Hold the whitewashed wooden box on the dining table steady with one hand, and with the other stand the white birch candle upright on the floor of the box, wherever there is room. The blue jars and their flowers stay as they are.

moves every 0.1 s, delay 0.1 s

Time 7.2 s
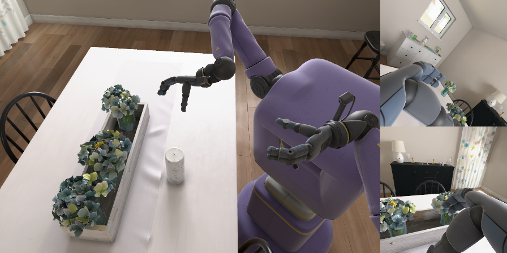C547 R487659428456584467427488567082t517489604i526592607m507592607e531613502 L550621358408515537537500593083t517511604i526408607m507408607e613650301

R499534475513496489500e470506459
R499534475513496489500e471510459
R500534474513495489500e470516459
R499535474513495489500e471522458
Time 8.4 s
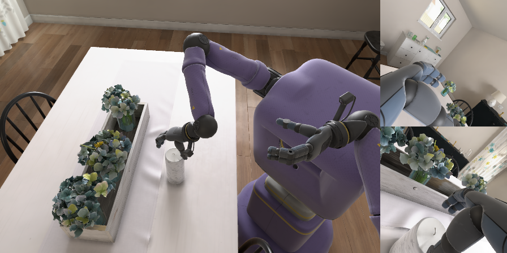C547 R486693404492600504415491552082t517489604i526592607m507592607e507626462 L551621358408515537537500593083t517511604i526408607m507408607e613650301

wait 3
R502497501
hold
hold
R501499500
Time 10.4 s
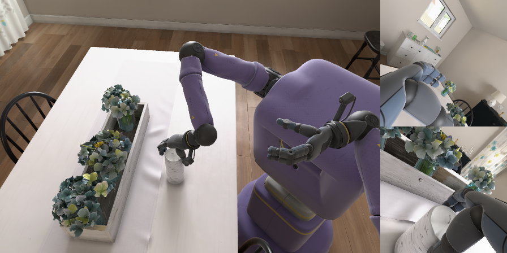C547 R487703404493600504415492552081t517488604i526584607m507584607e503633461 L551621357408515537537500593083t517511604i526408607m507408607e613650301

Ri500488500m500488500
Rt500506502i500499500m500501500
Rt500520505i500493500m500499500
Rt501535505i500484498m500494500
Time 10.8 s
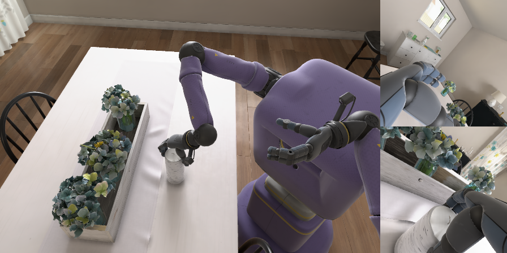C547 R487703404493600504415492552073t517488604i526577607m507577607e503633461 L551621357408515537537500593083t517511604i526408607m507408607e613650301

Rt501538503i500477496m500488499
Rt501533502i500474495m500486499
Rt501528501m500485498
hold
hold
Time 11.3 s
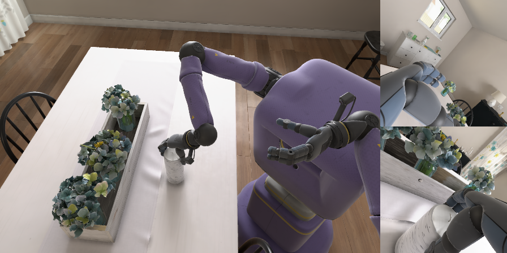C547 R487702404493600504415492552064t516499607i526579607m507579607e504633460 L551621357408515537537500593083t517511604i526408607m507408607e613650301

R500494501500498500500 L497502501498501500500
R500486502500497500500 L493508500496502499500
R498473504500496501500 L486516499492504498500
R497464510500494501500 L481523499488505497500
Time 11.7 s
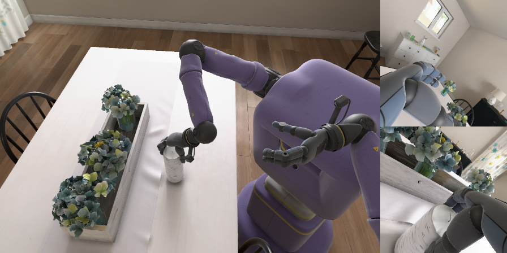C547 R486699405493600505413492549064t516499607i526579607m507579607e504632462 L548624357409518538539504592083t517511604i526408607m507408607e613652300

R491461521500492500500 L476529499486506497500
R484464531500491500500 L474531499485507497500e507519494
R479469536500491501500e505508550 L472532498485508496500e507516495
R476473537500491501500 L473532498485508496500e504515497
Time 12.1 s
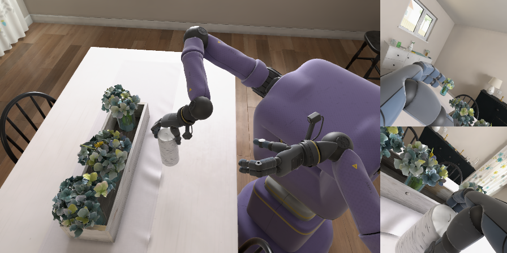C547 R481685415492600503408492538064t516499607i526579607m507579607e507628477 L537637357414531542549521585083t517511604i526408607m507408607e615659298

R470477535500492500500 L472533498485507496500e501514499
R464480531501493500500 L473532498484507496500
R459484524501496501500 L473531498484507496500
R455490517 L473532498485507496500
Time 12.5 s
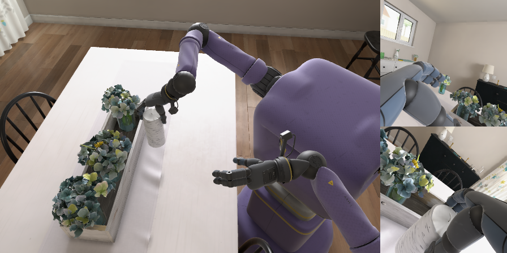C547 R466676429492600502404492527064t516499607i526579607m507579607e510634496 L524652356422546542559536572083t517511604i526408607m507408607e616664297

R452494512 L473532498485508496500e493506504
R452496509 L473532498485508496500e492503505
R455496507 L473531499485507497500e489502507
R460496506 L474531499485507496500
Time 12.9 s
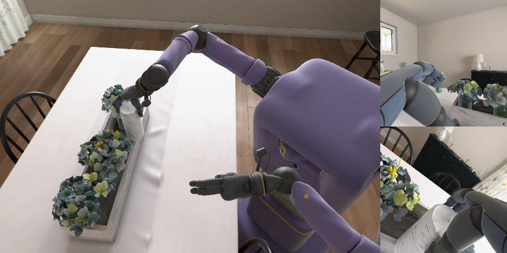C547 R445675434492600503404492527064t516499607i526579607m507579607e509636496 L511667356429559538569547555083t517511604i526408607m507408607e613667299

R471497504 L474532498485507496500
R483496502 L473531499485507496500
R494496500t502525501i500473495 L473532499485507496500e481497515
L473531499485507497500e480495517
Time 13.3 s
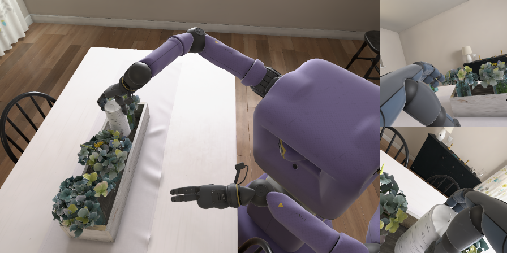C547 R433675437492600502404492527064t516499607i526579607m507579607e507636491 L499682355437571531577553535083t517511604i526408607m507408607e607668304

L474531499484508497500e479497519
L474531499484508496500e476498523
L473531499485507496500e475497527
L473531500485507496500e475497531
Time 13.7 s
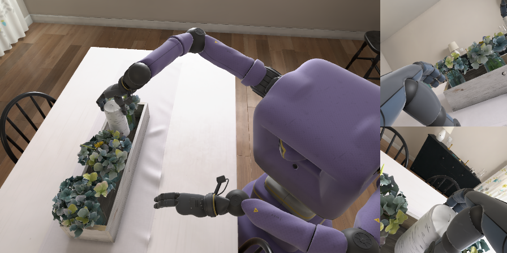C547 R433675436492600502404491527064t517499607i526579607m507579607e507636490 L486697355444581519583554513083t517511604i526408607m507408607e598666312

L476530500486506496500
L479526499487505497500
L485517499491504498500e483505529
L492509500494503499500
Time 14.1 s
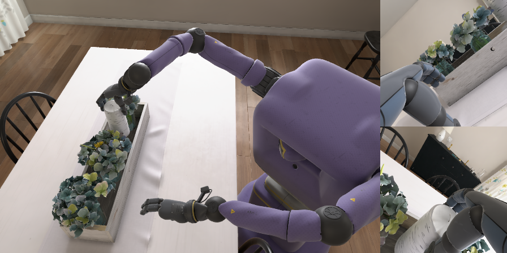C547 R433675436492600502404491527064t517499607i526579607m507579607e507636490 L476710354450586507586551494083t517511604i526408607m507408607e588665325

L498504500
hold
hold
hold
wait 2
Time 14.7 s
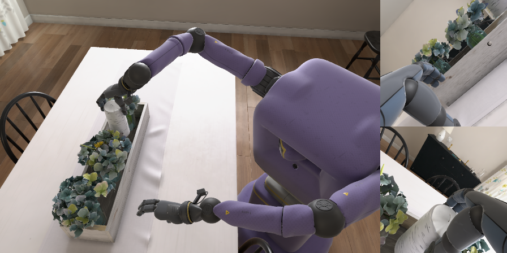C547 R433675436492600502404491527064t517499607i526579607m507579607e507636490 L474712354450587505586550491083t517511604i526408607m507408607e585666330

R502496499 L505498501
L506497501
R503496499
Rt502524501m500485499
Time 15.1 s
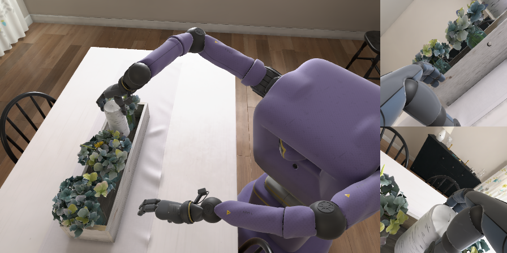C547 R433675436492600502404491527064t517499607i526579607m507579607e507636490 L474712354450587505586550491083t517511604i526408607m507408607e586666329

hold
hold
L503499500t504498501i500499500m500499500
Lt529480502i500490497m500490497
Lt548454491i500479492m500479492
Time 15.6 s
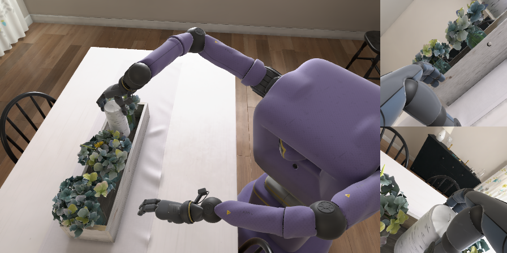C547 R433675436492600502404491527064t517499607i526578607m507578607e507636490 L474712354450587505586550491083t519510605i526408607m507408607e586666329

Lt546431474i500469484m500469484
Lt515423461i500473482m500473482
Lt490441466i500486489m500486489
Li500492492m500492492
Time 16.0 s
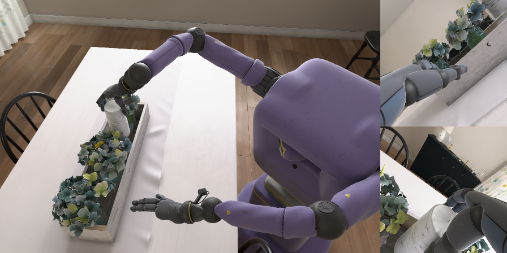C547 R433675436492600502404491527064t517499607i526578607m507578607e507636490 L474712354450587505586550491044t571435577i526376590m507376590e586666329

Rt501524501 Lt486486492i500496496m500496496
hold
R502496500 Lt495497499
Re498503497 L503498500e498502500
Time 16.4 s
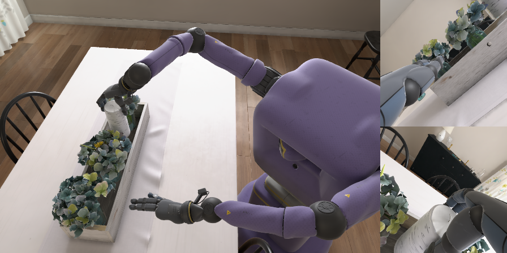C547 R433675436492600502404491527064t517498606i526578607m507578607e507636490 L474712354450587505586550491027t553413564i526370585m507370585e586666329

R502495500e498506497 L503497501t499499499e498502497
Re498508497 Lt499500500e498503495
R502495500e497509497 Le498503494
Re497511497 L503497500e497504493
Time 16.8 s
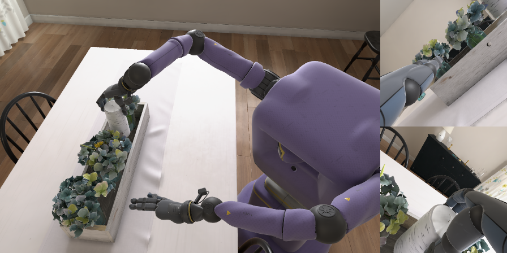C547 R433675436492600502404491527064t517498606i526578607m507578607e507638490 L474712354451587505586550491026t551412563i526370585m507370585e586667327

Re497513496 Le497505492
Re496514496 Le496505491
Rt501523502e496515496 L502497500e496505491
R503495501e496516495 L502497501500500501500e496506492
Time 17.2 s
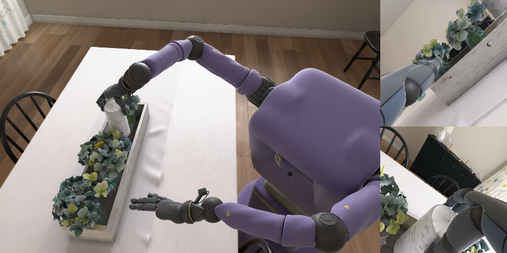C547 R433675436492600502404491527064t517498606i526578607m507578607e506644490 L475712354451587505586550491026t551412564i526370585m507370585e585669322

Re496515495 Le496506492
Re495515494 Le496506492
Re495515493 L502498500e496507493
R502497500e495513493 Le496507494
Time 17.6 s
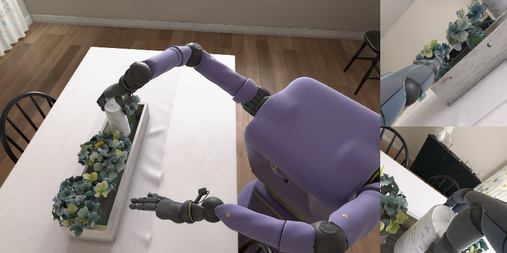C547 R433675436492600502404491527065t517497606i526578607m507578607e504651490 L475712354450586505586550491026t551412564i526370585m507370585e584671318

Re496511493 Le496506496
R502497500e496509493 L502498500e497505497
Re496507493 L502500500e497505498
Le497505499
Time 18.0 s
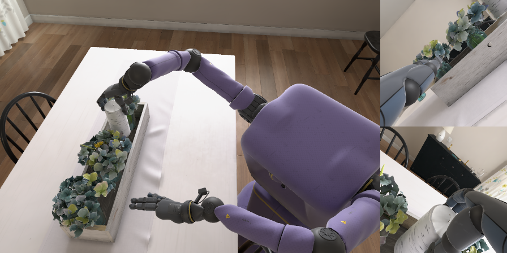C547 R433675436491600502404491527065t517497606i526578607m507578607e503657488 L475712354450586505586550491026t551412564i526370585m507370585e583673315

R502497499
hold
hold
hold
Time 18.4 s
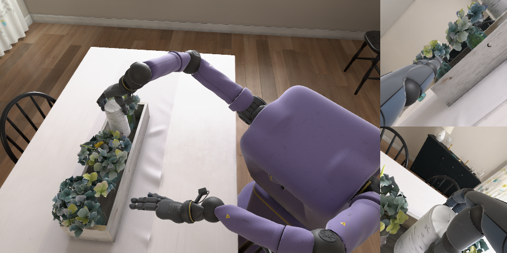C547 R433675436491600502404491527065t517497606i526578607m507578607e503658488 L475712354450586505586550491026t551412564i526370585m507370585e583673314

R501498500
hold
hold
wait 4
L498500501500500499500
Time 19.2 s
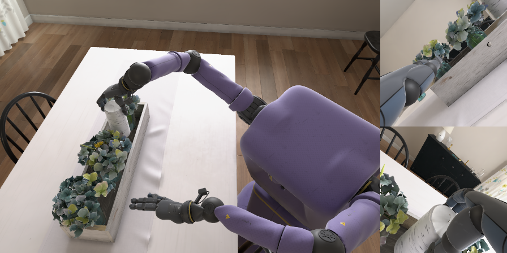C547 R433675436491600502404491527065t517497606i526578607m507578607e503658488 L475712354450586505586550491026t551412564i526370585m507370585e583674314

L493502501
L487504503500500499500
L483507503500500498500
L481508504500500498500
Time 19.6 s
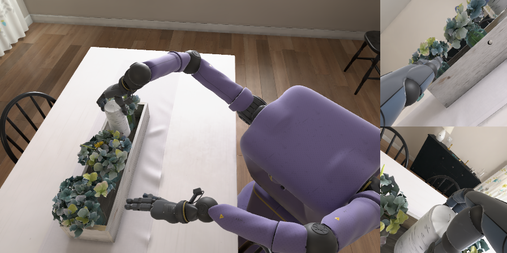C547 R433675436491600502404491527065t517497606i526578607m507578607e503658488 L470714355452588505587548491026t551412564i526370585m507370585e580674318

L480508504500500498500
L480508504499500498500
L481507504499500498500
L486506503500500498500
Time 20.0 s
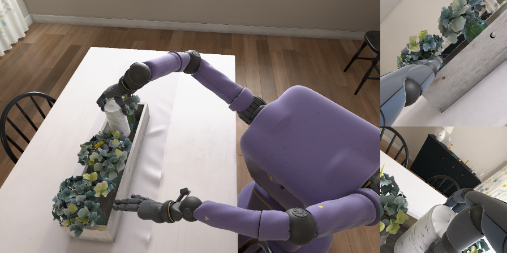C547 R433675436491600502404491527065t517497606i526578607m507578607e503658488 L460718357455589505589545490026t551412564i526370585m507370585e573679331

L492505501
L498502500
hold
hold
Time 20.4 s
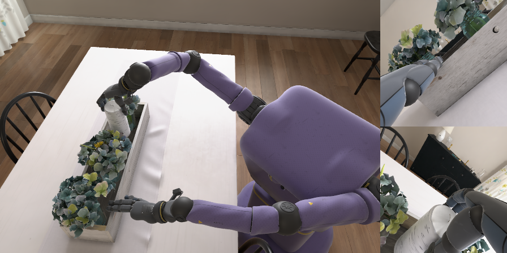C547 R433675436491600502404491527065t517497606i526578607m507578607e503658488 L455720357457590505589544490026t551412564i526370585m507370585e569688340

L504498501
L504499501
L504500500
L504501500
L504501500
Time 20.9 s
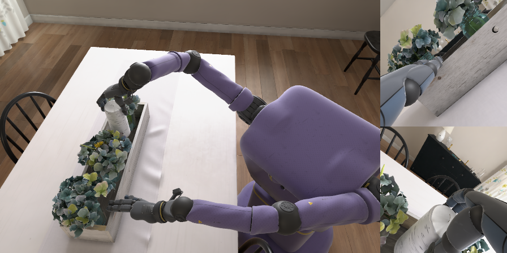C547 R433675436491600502404491527065t517497606i526578607m507578607e503658488 L455721357457590505589544490026t551412564i526370585m507370585e569688341

L504501501
L505501500
L505501500
L504501500
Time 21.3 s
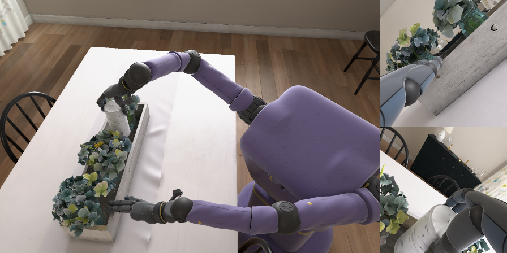C547 R433675436491600502404491527065t517497606i526578607m507578607e503658488 L455722358457590505589544490026t551412564i526370585m507370585e569689341

L504502501
L505501501
L505501500i500499499m500499499
L505501500
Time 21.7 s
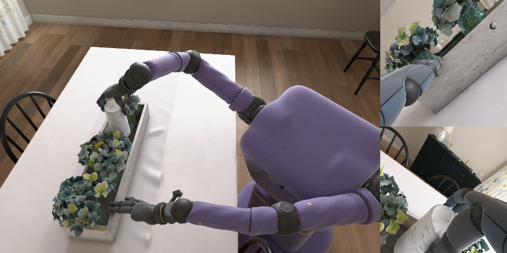C547 R433675436491600502404491527065t517497606i526578607m507578607e503658488 L455723358456590505589544490027t551412564i526370584m507370584e569689340

L504501501i500501501m500501501
Ri500475496 L504500500
hold
L505500500
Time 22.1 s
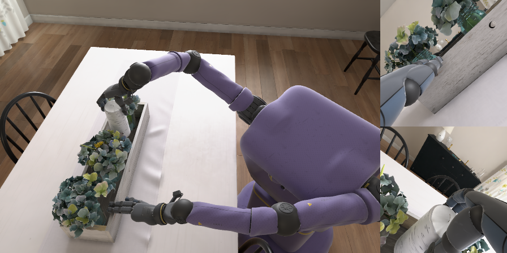C547 R433675436491600502404491527065t517497606i526578607m507578607e503658488 L455724357456590505589544490028t551412564i526369583m507369583e569690341

Li500502502m500502502
Li500503503m500503503
R502497500
R502502500 L505500501
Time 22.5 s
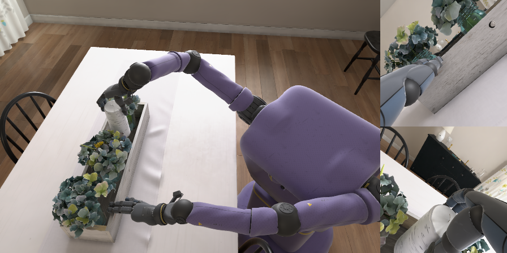C547 R433675436492600502404491527065t517497606i526578608m507578608e503658488 L455724357456590505589544490028t551412564i526369583m507369583e569690340

R502509500 Li500501502m500501502
R502518501
R502524501500501500500 L505501500i500502503m500502503
R502526501 Li500504505m500504505
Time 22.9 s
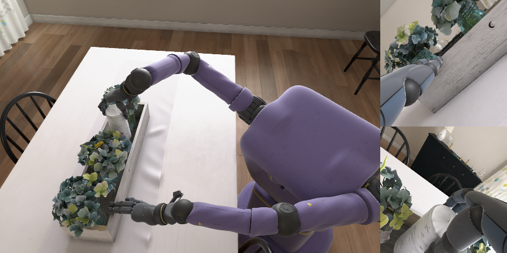C547 R433682436491600503404491527065t517497606i526578608m507578608e502661490 L455724357456590505589544490028t551412564i526368582m507368582e569690340

R502524500
R502519500 Li500505506m500505506
R502514500 Li500505506m500505506
R502510500 Li500505506m500505506
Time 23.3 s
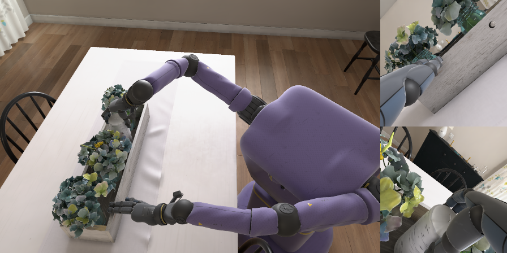C547 R433693436492600503404491528065t517497606i526578608m507578608e502665492 L455724357455589505589545490028t551412564i526369583m507369583e569690340

R502508500 Li500505506m500505506
R502503500 L505502501i500505506m500505506
Li500505506m500505506
L505502501
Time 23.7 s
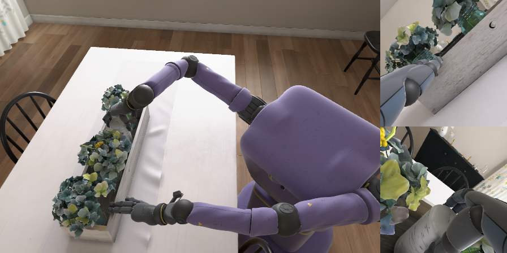C547 R433697436492600503404491528065t517497606i526578608m507578608e501667493 L455723357455589505589545490027t551412564i526370584m507370584e569690340

Li500505505m500505505
Rt501525501m500487499
L505502500
R501497500
Li500506506m500506506
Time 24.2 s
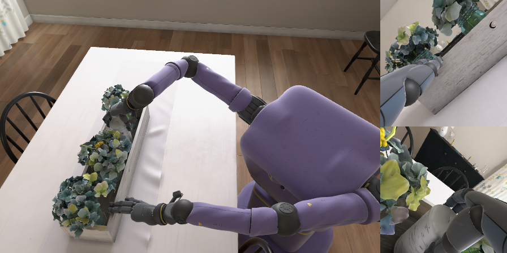C547 R433697436492600502404491528064t517498606i526578608m507578608e501667493 L455723357455589505589545490026t551412564i526370584m507370584e569690340

R502498500 L506501501i500505505m500505505
R502498499
Li500504505m500504505
R502497500 Li500503504m500503504
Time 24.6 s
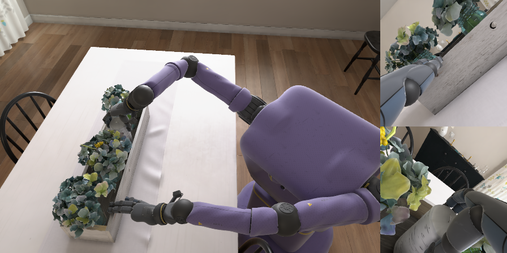C547 R433698436492600503404491528064t517498606i526578608m507578608e501667493 L455723357455589505589545490026t551412564i526371585m507371585e569690340

R502498500 Li500504505m500504505
Li500505506m500505506
hold
R502498500
Li500504505m500504505
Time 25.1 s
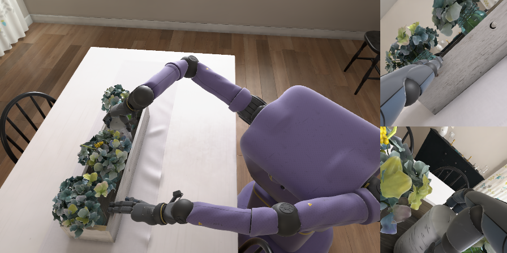C547 R433698436492600503404491528064t517498606i526578608m507578608e501667493 L455723357455589505589545490026t551412564i526371585m507371585e569690340

R501498500 L505502500
Li500504504m500504504
R501498500 Li500506507m500506507
L505502501i500506506m500506506
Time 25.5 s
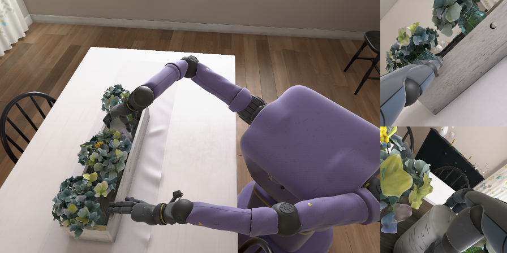C547 R433698436492600502404491528064t517498606i526578608m507578608e501668493 L455723357455589505589545490026t551412564i526371585m507371585e569690340

R502498500 L505501501i500503503m500503503
Li500506506m500506506
R502498500 Li500506506m500506506
Li500505505m500505505
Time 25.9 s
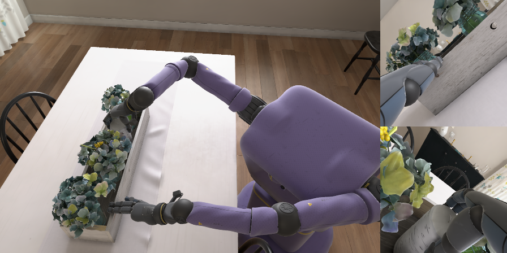C547 R433699436492600503404491528064t517498606i526578608m507578608e501668493 L455723357455589505589545490025t551412564i526371586m507371586e569690340

Li500503502m500503502
R501498500 Li500502501m500502501
L506501500i500501501m500501501
hold
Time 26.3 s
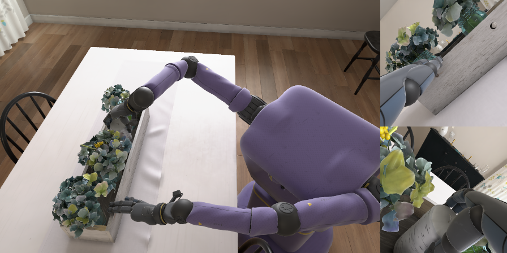C547 R433700436492600503404491528064t517498606i526578608m507578608e501668494 L455723357455589505589545490025t551412564i526371585m507371585e569690341

Li500501502m500501502
L505500501i500503503m500503503
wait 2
Li500504504m500504504
hold
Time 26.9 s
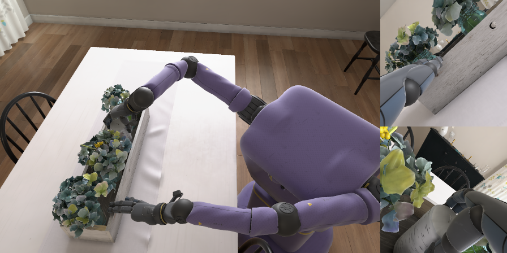C547 R433700436492600502404491528064t517498606i526577608m507577608e501668494 L455723357456590505589544490025t551412564i526371585m507371585e569690340

R502498500t500514502i500486499m500493500 L505501500
Rt500501500i500499500m500499500
Rt500498500i500502500m500502500
Rt500497500i500504500m500504500 Li500503504m500503504
Rt500495499i500512500m500511500
Rt500495499i500514499m500513499
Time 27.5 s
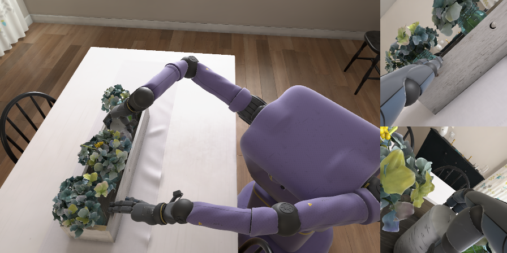C547 R433700436492600502404491528071t516494606i526580608m507580608e501668494 L455723357456590505589544490026t551412564i526371585m507371585e569690340

Rt501495499i500510499m500509499 Li500503504m500503504
Rt501496499i500504499 L504502501
Ri500500499 Li500502503m500502503
L505501501
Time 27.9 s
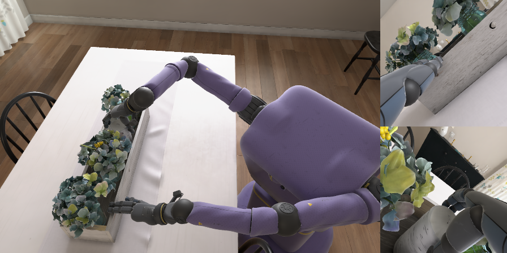C547 R433699436492600502404491528082t517488604i526592607m507592607e501668494 L455723357456589505589545490027t551412564i526370584m507370584e569690340

hold
Li500504505m500504505
Li500505505m500505505
Rt499502501 L504502500i500505505m500505505
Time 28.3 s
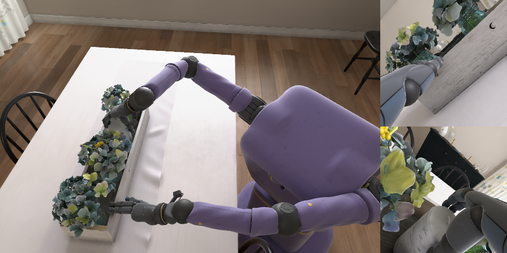C547 R433700436492600502404491528082t518486603i526592607m507592607e501668494 L455723357455589505589545490027t551412564i526370585m507370585e569690340

Li500504504m500504504
Rt499503501 L505501501i500502503m500502503
hold
L505502500
